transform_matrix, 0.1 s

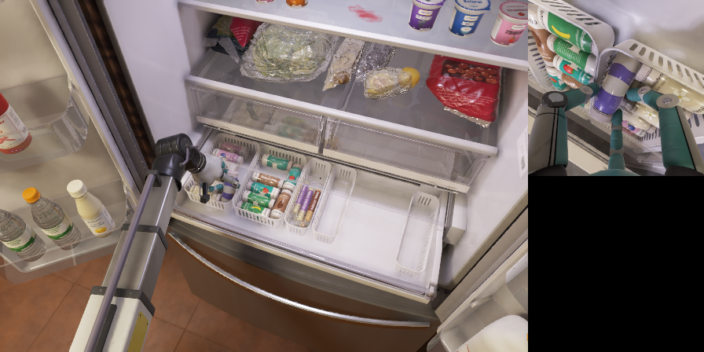R 650 -452 66, 7 -48 -88, 81 54 -23, 41, tips 0 -36 147, 20 15 145, -21 14 145. Camera -56 -300 1001, 57 -22 -79, -40 -92 -3
matrix: -0.578 0.813 0.067 0.650 0.697 0.535 -0.477 -0.452 -0.423 -0.229 -0.876 0.066; gripper: 0.041; thumb: 0.000 -0.036 0.147; index: 0.020 0.015 0.145; middle: -0.021 0.014 0.145

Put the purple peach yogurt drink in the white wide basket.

matrix: -0.571 0.817 0.082 0.650 0.689 0.531 -0.493 -0.450 -0.447 -0.225 -0.866 0.070; gripper: 0.049; thumb: 0.000 -0.040 0.147; index: 0.024 0.017 0.145; middle: -0.025 0.016 0.145
